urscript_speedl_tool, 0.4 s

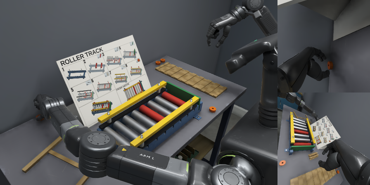R 345 411 997, -17 98 -2, -98 -17 -10, 13, tips 15 27 125, 15 66 125, 7 43 74, -10 40 66, -21 39 59. L -411 659 791, -67 73 13, 2 19 -98, 40, tips 15 -19 124, 24 -74 125, 6 -75 125, -10 -40 66, -22 -39 60. Base. Camera 693, 1 56 83, 100 -2 0

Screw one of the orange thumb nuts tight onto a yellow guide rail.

speedl(in_tool([0.000, 0.000, 0.000, 0.00, 0.00, 0.00]), a=5) # right
rq_move(221) # right
set_thumb([0.000, 0.000, 0.000]) # right
set_index([0.000, 0.000, 0.000]) # right
set_middle([0.000, 0.000, 0.000]) # right
set_ring([0.000, 0.000, 0.000]) # right
set_little([0.000, 0.000, 0.000]) # right
speedl(in_tool([0.021, 0.006, 0.023, 0.00, 0.00, 0.00]), a=5) # left
rq_move(173) # left
set_thumb([0.000, -0.014, 0.001]) # left
set_index([0.001, 0.013, 0.001]) # left
set_middle([0.000, 0.012, 0.000]) # left
set_ring([0.000, 0.000, 0.000]) # left
set_little([0.000, 0.000, 0.000]) # left
set_base([0.000, 0.000, 0.000])
